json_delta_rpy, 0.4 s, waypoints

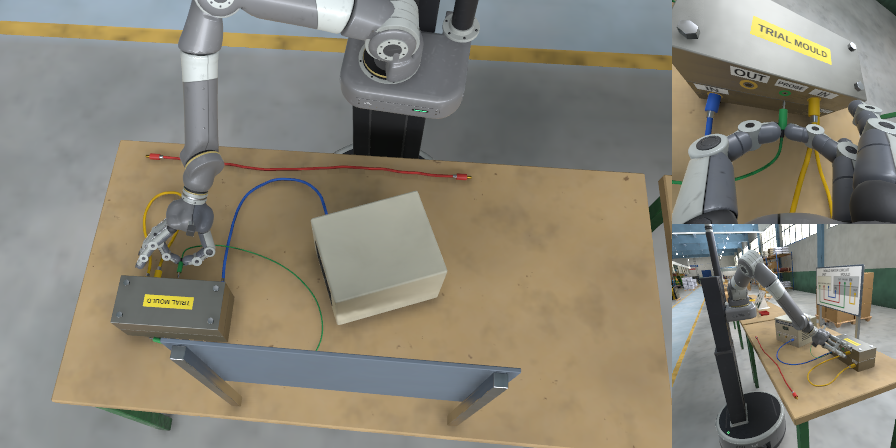R 568 -438 944, 69 -17 -70, 11 -93 34, 4, tips 0 -16 159, 30 93 177, 0 11 161, -30 93 177. Base. Camera 1023 94 2408, -39 -10 -91, -19 98 -3

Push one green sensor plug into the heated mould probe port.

{"arm": {"position": {"x": 1.9, "y": 0.2, "z": -0.4}, "rotation": {"roll": 0.2, "pitch": 0.5, "yaw": 0.0}, "grip": 0.00, "thumb": {"thumb_x": 0.0, "thumb_y": 8.1, "thumb_z": -5.0}, "index": {"index_x": 0.0, "index_y": 0.4, "index_z": -0.2}, "middle": {"middle_x": 0.0, "middle_y": -12.0, "middle_z": -7.1}, "ring": {"ring_x": 0.0, "ring_y": 0.4, "ring_z": -0.2}}}
